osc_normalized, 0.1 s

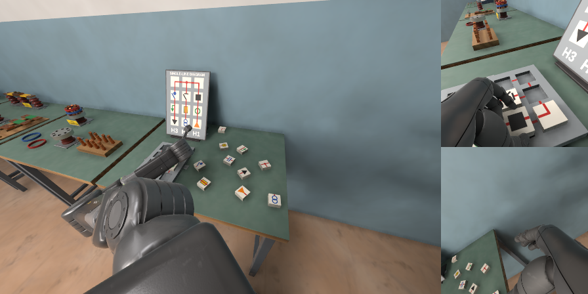R 459 -61 373, -22 87 -45, 97 14 -20, 96, tips 15 -12 123, 21 106 124, 4 106 125, -13 107 122, -28 104 102. L 151 657 43, 33 38 -86, 65 -76 -8, 25, tips 15 -19 124, 16 -72 125, 7 -45 63, -10 -42 56, -22 -41 51. Base. Head 57 39. Camera 55 73 547, 40 65 -64, 84 -54 -3

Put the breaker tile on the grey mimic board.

[0.000, 0.000, 0.000, 0.000, 0.000, 0.000, -1.00, 0.000, 0.000, 0.000, 0.000, 0.000, 0.000, 0.000, 0.000, 0.000, 0.000, 0.000, 0.000, 0.000, 0.000, 0.000, 0.006, 0.000, -0.009, -0.001, -0.025, 0.000, 0.80, 0.000, 0.000, 0.000, 0.000, 0.000, 0.000, 0.000, 0.000, 0.000, 0.000, 0.000, 0.000, 0.000, 0.000, 0.000, 0.000, 0.000, 0.000, 0.000, 0.000]
